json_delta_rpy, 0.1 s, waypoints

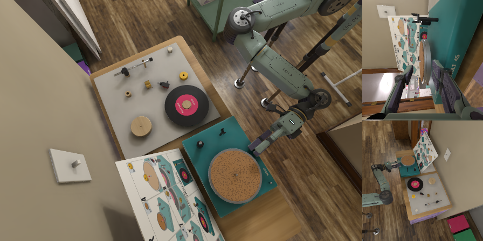R 830 147 85, 98 -16 -12, -12 0 -99, 45. Base. Camera 1047 30 683, -19 -22 -96, -67 75 -4

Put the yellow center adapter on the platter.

{"arm": {"position": {"x": -5.1, "y": -25.4, "z": 8.3}, "rotation": {"roll": -3.2, "pitch": 3.0, "yaw": 0.3}, "grip": 0.38}, "base": {"forward": 0.1, "left": 0.1, "turn_left": 0.0}}
